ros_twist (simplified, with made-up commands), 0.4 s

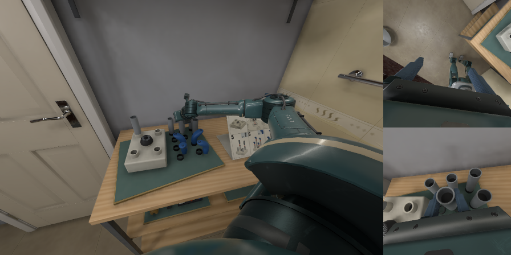R 607 -423 163, 73 -25 -64, -32 -95 0, 34. L 435 323 496, 0 0 -100, 0 -100 0, 110. Base. Head -41 36. Camera 95 -58 548, 61 -53 -58, -66 -75 0

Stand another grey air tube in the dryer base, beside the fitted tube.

right_twist: {linear: {x: 0.085, y: 0.164, z: 0.124}, angular: {x: -0.01, y: -0.04, z: 0.18}}
right_gripper: {position: 0.028}
left_twist: {linear: {x: 0.000, y: 0.000, z: 0.000}, angular: {x: 0.00, y: 0.00, z: 0.00}}
left_gripper: {position: 0.110}
cmd_vel: {linear: {x: 0.000, y: 0.000}, angular: {z: 0.000}}
head: {pan: 0.00, tilt: 0.00}
